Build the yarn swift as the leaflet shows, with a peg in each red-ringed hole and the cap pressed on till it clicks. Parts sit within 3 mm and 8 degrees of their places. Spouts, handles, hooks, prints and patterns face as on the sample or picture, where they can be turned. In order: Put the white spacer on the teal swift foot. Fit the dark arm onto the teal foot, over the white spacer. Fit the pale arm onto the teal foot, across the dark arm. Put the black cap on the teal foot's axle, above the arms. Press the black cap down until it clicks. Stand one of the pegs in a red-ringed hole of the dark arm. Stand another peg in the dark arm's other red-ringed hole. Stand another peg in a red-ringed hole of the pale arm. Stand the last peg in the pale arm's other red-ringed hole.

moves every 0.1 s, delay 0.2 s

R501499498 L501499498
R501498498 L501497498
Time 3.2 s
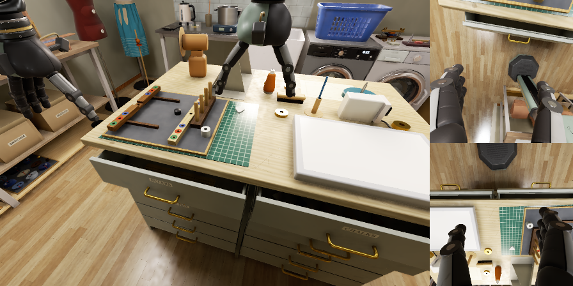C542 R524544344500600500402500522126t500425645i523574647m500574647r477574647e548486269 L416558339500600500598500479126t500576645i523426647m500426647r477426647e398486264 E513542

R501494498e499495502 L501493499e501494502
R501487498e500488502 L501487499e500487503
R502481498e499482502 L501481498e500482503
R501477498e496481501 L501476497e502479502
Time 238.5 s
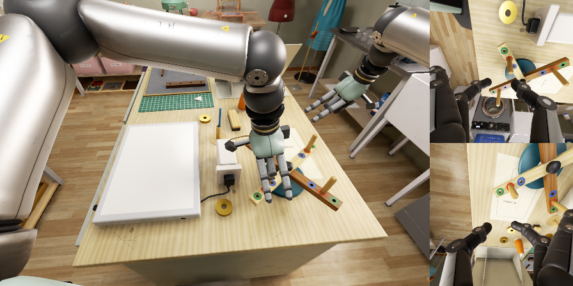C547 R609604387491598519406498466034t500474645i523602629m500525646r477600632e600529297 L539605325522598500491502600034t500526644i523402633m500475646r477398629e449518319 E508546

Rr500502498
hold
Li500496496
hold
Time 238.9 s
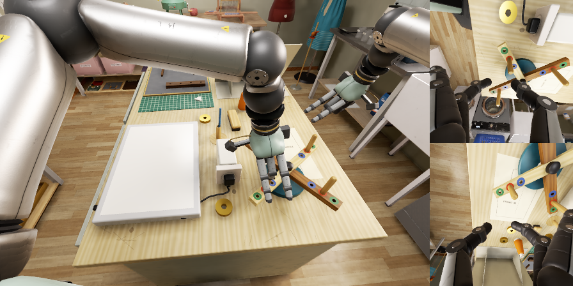C547 R609604387491598519406498466034t500474645i523602629m500525646r477601631e601529297 L539605325522598500492502600034t500526644i523402633m500475646r477398629e449518319 E508546

L498499499
hold
Li500496496
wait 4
Li500496496
hold
hold
hold
Li500496497
hold
hold
Li500496496
hold
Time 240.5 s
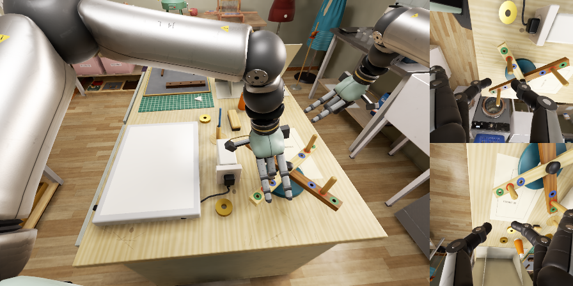C547 R609604387491598519406498466034t500474645i523602629m500525646r477601631e601529297 L539605325522598500491502600034t500526644i523402633m500475646r477398629e448518319 E508546

Li500496497
Li500498498
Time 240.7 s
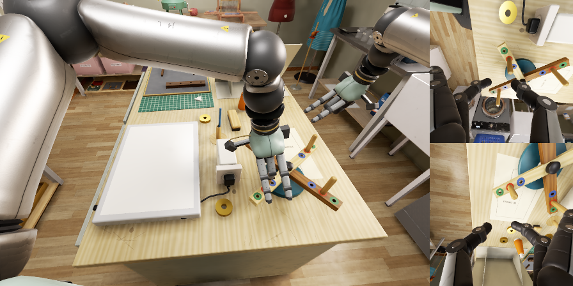C547 R609604387491598519406498466034t500474645i523602629m500525646r477601631e601529297 L539605325522598500491502600034t500526644i523400632m500475646r477398629e448518319 E508546

Li500496497
Li500498498
Li500499499
hold
Li500498498
done
